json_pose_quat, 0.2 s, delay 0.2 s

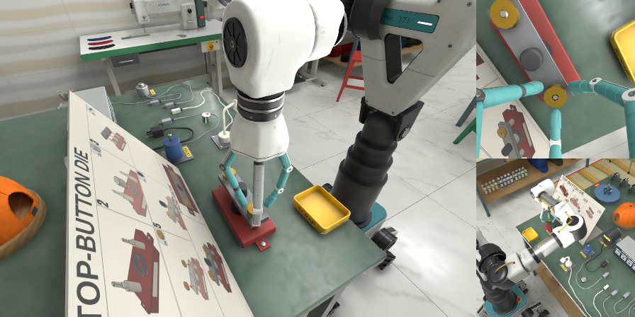R 546 83 84, 1 0 -100, -44 90 0, 37, tips 0 -25 200, 22 13 200, -22 12 200. Base. Camera 712 309 444, -38 -65 -65, -85 52 -2
{"arm": {"position": [0.546, 0.083, 0.084], "rotation": [0.003, -0.228, 0.974, 0.000], "gripper": 0.037, "thumb": [0.000, -0.025, 0.200], "index": [0.022, 0.013, 0.200], "middle": [-0.022, 0.012, 0.200]}, "base": [0.000, 0.000, 0.000]}

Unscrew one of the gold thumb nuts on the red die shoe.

{"arm": {"position": [0.546, 0.084, 0.084], "rotation": [-0.001, 0.329, 0.944, 0.002], "thumb": [0.000, -0.024, 0.199], "index": [0.021, 0.012, 0.199]}}
